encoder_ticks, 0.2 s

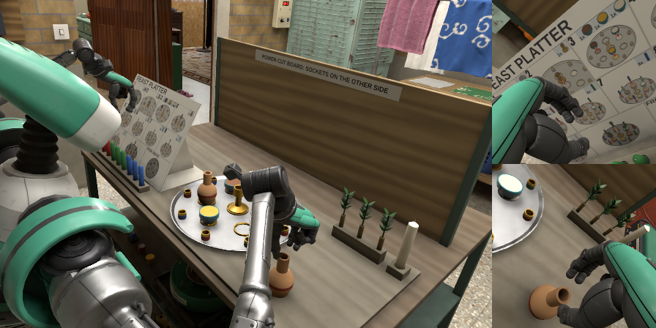R joints 107 91 -72 133 -99 78 -139, 453 -297 132, 0 0 -100, 100 4 0, 36, tips 15 21 124, 23 72 125, 6 73 125, -10 40 66, -22 39 59. L joints 97 98 -52 111 89 -84 20, 452 460 209, 0 1 -100, -99 -12 0, 27, tips 15 -26 125, 24 -68 126, 6 -68 125, -10 -40 66, -21 -39 60. Torso joints 154. Base. Camera -29 -672 620, 61 65 -45, 75 -65 7
3269,3079,1230,3556,919,2930,465,36,15,21,124,23,72,125,6,73,125,-10,40,66,-22,39,59,3147,3164,1462,3306,3061,1094,2274,27,15,-26,125,24,-68,126,6,-68,125,-10,-40,66,-21,-39,60,154,0,0,2048

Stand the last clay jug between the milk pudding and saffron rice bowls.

3254,3090,1220,3568,904,2910,470,32,15,24,124,23,69,125,6,69,125,-10,40,65,-21,39,59,3147,3164,1462,3306,3061,1093,2274,27,15,-26,125,24,-68,126,6,-68,125,-10,-40,66,-21,-39,60,154,0,0,2048
